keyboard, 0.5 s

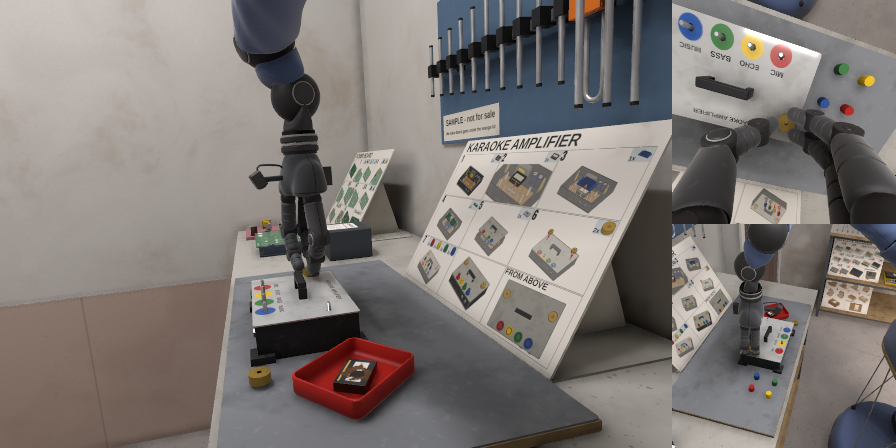R -57 165 671, 0 100 0, -42 0 91, 9, tips 0 -17 176, 15 13 177, -15 16 177. Base. Camera 252, -1 16 99, 100 7 0

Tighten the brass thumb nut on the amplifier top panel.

> a2 w1 e48 x7 thumb 0 -6 2 index 0 6 2 middle 0 4 2
